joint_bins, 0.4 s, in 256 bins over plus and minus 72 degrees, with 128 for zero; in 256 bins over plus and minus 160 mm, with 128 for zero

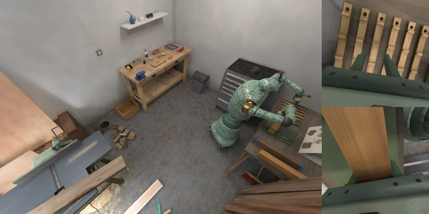R joints 113 5 -104 103 124 -89 33, 403 43 901, 0 1 -100, -100 1 0, 55. L joints 99 87 -93 114 98 -76 -129, 485 449 897, 37 0 -93, -1 -100 0, 46. Torso joints 247. Base. Camera 156 -1453 2236, -51 41 -75, 69 72 -8

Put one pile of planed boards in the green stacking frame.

123 127 125 127 121 131 128 104 128 128 128 128 128 128 128 106 128 128 128 128
